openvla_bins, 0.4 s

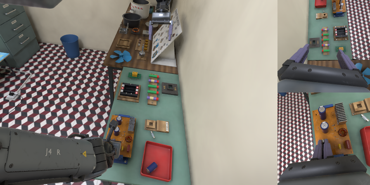R -115 207 622, -2 13 99, 99 14 0, 8. L 114 -294 809, -6 97 22, -95 -12 28, 94. Base. Camera 661, 10 -67 -74

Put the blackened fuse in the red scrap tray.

134 113 111 120 134 140 1 128 128 128 128 128 128 255 128 128 128
